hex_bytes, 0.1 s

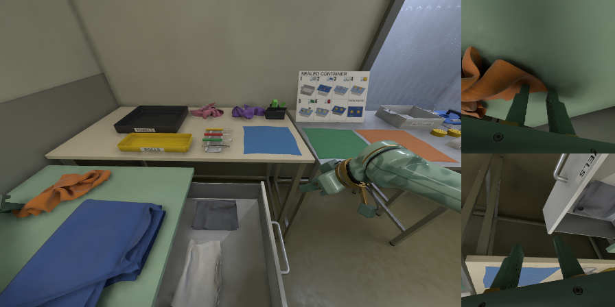R 249 377 319, -26 85 46, -87 0 -49, 44. L -752 477 301, -19 84 51, -94 -1 -33, 25. Base. Head -8 38. Camera 1294, 0 62 79, 100 0 0

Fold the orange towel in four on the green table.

80080080080080080099E7FB800805800800800CEC800800800800800
